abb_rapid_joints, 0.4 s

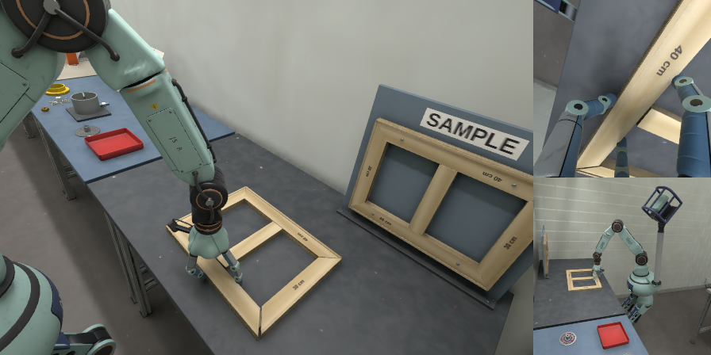R joints 26 30 120 7 24 -30, 345 -184 20, -3 0 -100, 100 -4 -3, 101, tips 0 -18 148, 69 39 147, -69 39 147. Torso joints 259. Base. Camera 92 -570 629, 61 55 -57, 71 -70 8
MoveAbsJ [25.6,29.8,120.0,7.1,24.2,-29.6], vmax, fine, tool0;
g_MoveTo 101.4;
Set_thumb [0.0,-17.6,147.6];
Set_index [69.2,39.2,146.9];
Set_middle [-68.9,38.8,147.0];
Set_torso [259.0];
Set_base [0.0,0.0,0.0];

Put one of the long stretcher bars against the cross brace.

MoveAbsJ [24.8,30.2,119.1,6.6,24.6,-29.5], vmax, fine, tool0;
g_MoveTo 86.6;
Set_thumb [0.0,-8.2,143.7];
Set_index [66.7,33.2,148.5];
Set_middle [-65.1,32.1,149.0];
Set_base [0.1,-0.1,0.0];
